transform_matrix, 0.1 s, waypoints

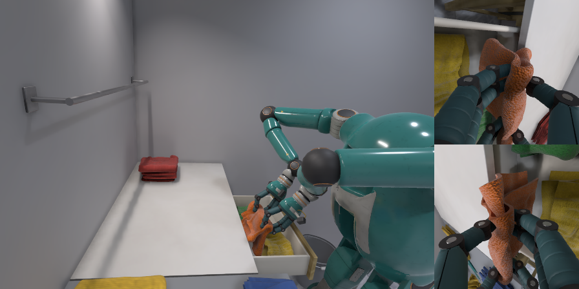R 361 -187 820, 62 14 -77, -78 -1 -63, 5, tips 0 -18 145, 12 4 147, -12 4 147. L 358 -78 818, 66 -2 -75, 75 5 66, 6, tips 0 24 145, 12 1 145, -12 1 146. Base. Camera 668 642 1356, -13 -95 -29, -99 12 6
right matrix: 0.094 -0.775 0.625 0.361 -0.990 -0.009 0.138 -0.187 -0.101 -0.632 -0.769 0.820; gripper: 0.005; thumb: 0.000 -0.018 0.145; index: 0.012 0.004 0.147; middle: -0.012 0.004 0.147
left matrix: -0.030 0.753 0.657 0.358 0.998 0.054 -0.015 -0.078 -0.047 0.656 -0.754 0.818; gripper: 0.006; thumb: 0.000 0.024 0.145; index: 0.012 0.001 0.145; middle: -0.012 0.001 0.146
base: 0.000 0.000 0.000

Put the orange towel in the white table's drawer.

right matrix: 0.099 -0.697 0.711 0.364 -0.991 -0.004 0.135 -0.187 -0.091 -0.717 -0.691 0.810; gripper: 0.000; thumb: 0.000 0.000 0.137; index: 0.012 -0.011 0.139; middle: -0.012 -0.009 0.140
left matrix: -0.030 0.681 0.732 0.360 0.999 0.052 -0.008 -0.078 -0.044 0.731 -0.681 0.809; gripper: 0.000; thumb: 0.000 0.008 0.139; index: 0.012 0.011 0.140; middle: -0.012 0.013 0.140
